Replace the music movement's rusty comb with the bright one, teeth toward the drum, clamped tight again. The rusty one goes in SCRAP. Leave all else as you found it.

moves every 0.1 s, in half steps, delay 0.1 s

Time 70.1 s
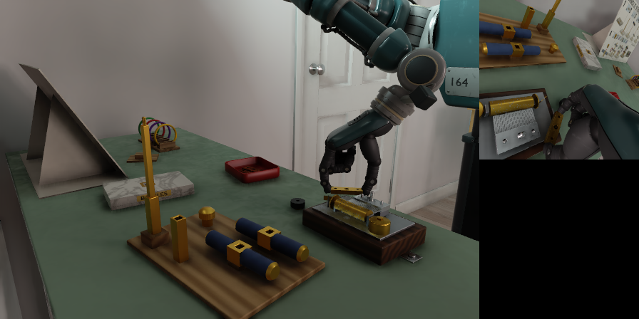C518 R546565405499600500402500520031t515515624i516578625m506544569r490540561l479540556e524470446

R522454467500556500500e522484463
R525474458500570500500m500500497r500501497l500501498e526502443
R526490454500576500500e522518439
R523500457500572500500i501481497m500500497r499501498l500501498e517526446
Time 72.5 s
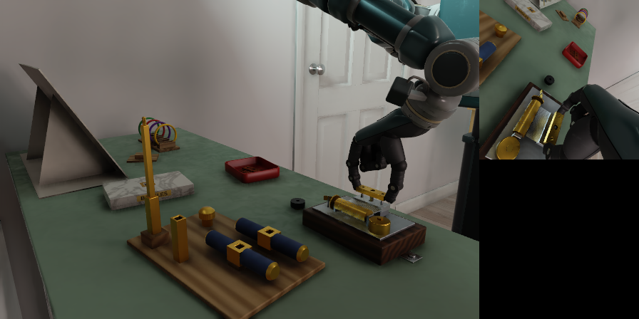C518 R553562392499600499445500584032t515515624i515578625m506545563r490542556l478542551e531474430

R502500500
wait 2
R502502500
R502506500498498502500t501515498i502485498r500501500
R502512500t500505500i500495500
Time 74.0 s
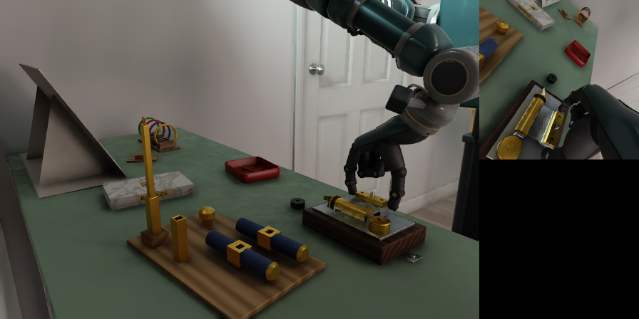C518 R552565392499600499444500583042t515508624i515586626m506544568r490541559l478541552e531476430

R504470499r500500502
R492458509500486500500t500506500i500496500m500500503r500500504l500499505
R469462529502458500500t500511500i500490500
R448474546502430500500t500511500i500489500
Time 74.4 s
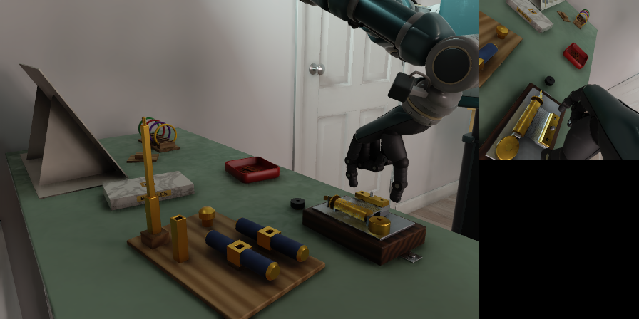C518 R552560393499600499442500581042t515508624i515586626m506544574r490541564l479539558e530473432

R438486557502414500500t500503500i500497500m500500499l501500500e469464600
R433496560500410500500t500498500i500498500m500501500e468468620
R433500562502408500500t500502500i500498500
R436510558502410500500e468510657
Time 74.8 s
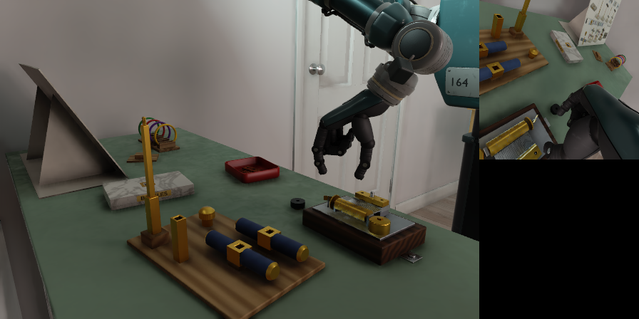C518 R540557403500600499408501539030t515515624i515577626m506543574r490540566l479539560e525466451

R441530553502416502500t500502500i500497500e464558668
R452550543502432502500t500508499i501490498m500500498r500500498l500500499e467590649
R473558528502460502500t500501500i500499500m500499500r500499500l499500500e477588593
R490548511502482502500r500499500l499500500e488564537
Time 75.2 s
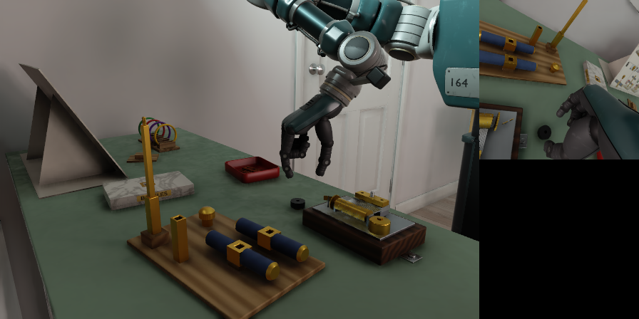C518 R528562414501600500402501482025t515519624i515573625m506544574r490540566l479539559e518474483

R500524498m500500501r500500501l500500501e491532515
R500506498t500499500l501500500e499512506
hold
hold
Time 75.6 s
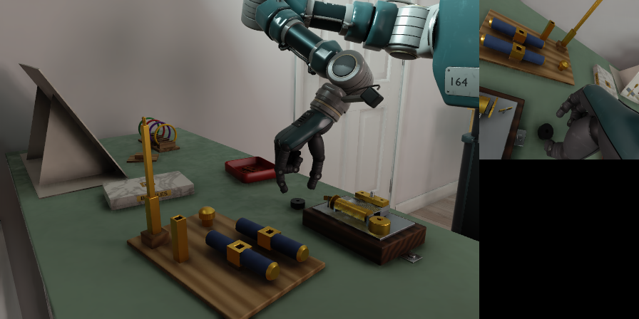C518 R527568415500600501403500474024t515519624i515574626m506543574r490540566l478539560e516482487

R504512501498500500500e497522508
R506526499e492540509
R504530499e493538505
R504526499t500503500i500496500
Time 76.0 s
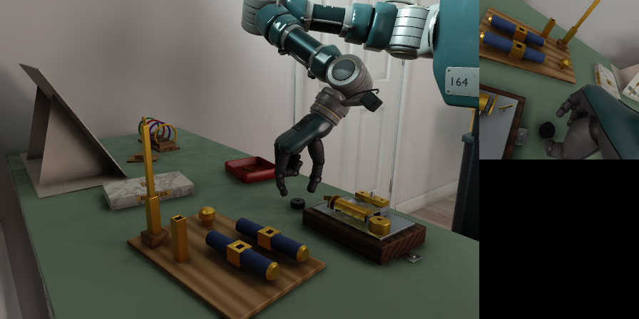C518 R527571416500600500403500474024t515519624i515574626m506544574r490540566l479539560e515486488

R504522499t500509500i500491500
R504518501t500504500i500495500
R502512500t500507499i500493499m500500499r500500499l500500499
Rt500501500i500497500m500500501r499500500l500500501
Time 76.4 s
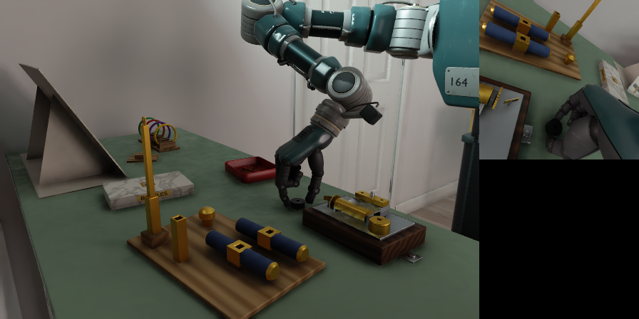C518 R527576415500600500403500474015t515525624i515568626m506544574r490540566l479539560e515490487

Rt500503500i500495500m500500501r500500501l500500501
Ri500496499m500500501r500501500l501500500
R502496498t501510498i502489497m500500497r500500497l500500498
R502480498t502517495i503484494r500500497l501500497
